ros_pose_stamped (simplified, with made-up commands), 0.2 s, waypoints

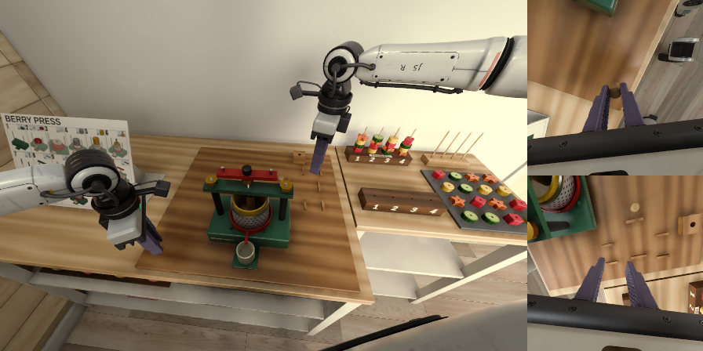R 511 -266 185, 0 0 -100, 77 -63 0, 39. L 433 195 73, 0 0 -100, -98 -17 0, 20. Base. Head -14 45. Camera 149 -19 549, 69 -17 -71, -24 -97 0
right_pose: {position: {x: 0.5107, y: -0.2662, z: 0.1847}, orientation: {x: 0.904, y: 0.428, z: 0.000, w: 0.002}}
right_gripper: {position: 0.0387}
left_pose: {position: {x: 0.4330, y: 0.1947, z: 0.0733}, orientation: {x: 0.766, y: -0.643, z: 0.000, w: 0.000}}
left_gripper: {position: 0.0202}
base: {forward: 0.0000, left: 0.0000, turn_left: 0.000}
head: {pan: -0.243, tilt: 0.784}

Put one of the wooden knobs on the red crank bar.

right_pose: {position: {x: 0.5375, y: -0.2491, z: 0.1545}, orientation: {x: 0.904, y: 0.429, z: 0.002, w: 0.002}}
left_pose: {position: {x: 0.4411, y: 0.1662, z: 0.1124}, orientation: {x: 0.765, y: -0.644, z: -0.001, w: 0.001}}
left_gripper: {position: 0.0117}
head: {pan: -0.240, tilt: 0.785}
